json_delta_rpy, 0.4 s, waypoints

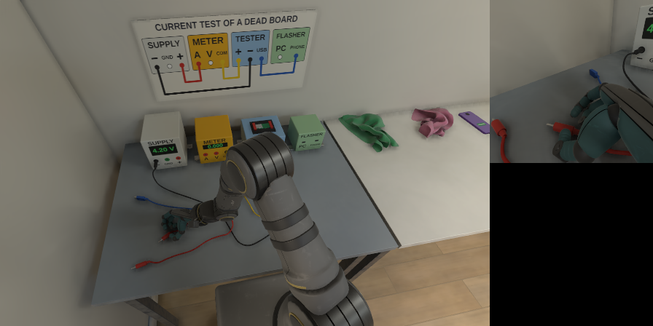R 365 320 14, -42 64 -64, 84 54 0, 12, tips 14 22 90, 14 56 91, 6 36 62. Base. Camera 16 145 700, 64 -12 -75, -18 -98 0

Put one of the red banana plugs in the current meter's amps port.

{"arm": {"position": {"x": -2.5, "y": 4.2, "z": -13.6}, "rotation": {"roll": -0.1, "pitch": -0.1, "yaw": 0.2}, "grip": 0.04, "thumb": {"thumb_x": 0.0, "thumb_y": 4.6, "thumb_z": 0.0}, "index": {"index_x": 0.2, "index_y": -7.7, "index_z": 0.1}, "middle": {"middle_x": 0.0, "middle_y": 0.0, "middle_z": 0.1}}}
